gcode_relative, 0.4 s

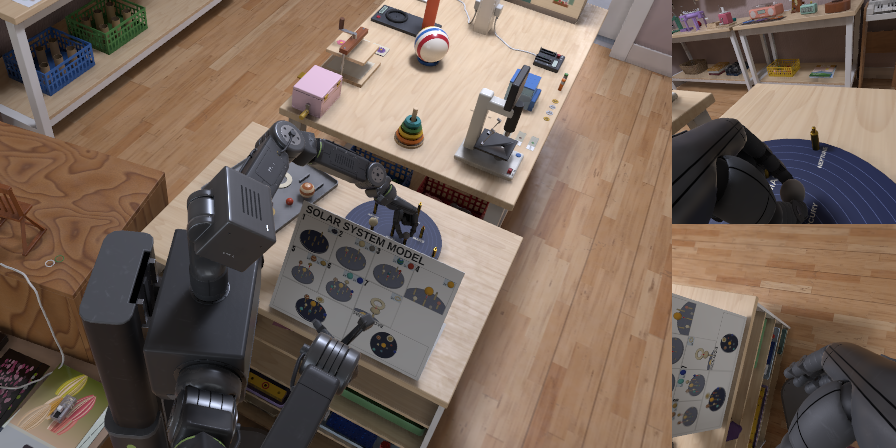R 270 -84 458, -30 83 -47, 54 -26 -80, 81, tips 13 -10 103, 18 89 104, 3 90 105, -11 90 102, -24 88 86. L 487 539 65, 15 -46 -88, -95 -32 0, 7, tips 12 -25 105, 13 -54 106, 6 -37 55, -9 -36 49, -18 -34 45. Base. Camera 207 -700 1444, 5 67 -74, 99 4 10

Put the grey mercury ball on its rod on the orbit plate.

T2 G91 G1 X0.0 Y-0.1 Z-0.4 A0.0 B0.0 C0.0 S0.0
T2 M100 (thumb) -0.3 1.1 -0.2
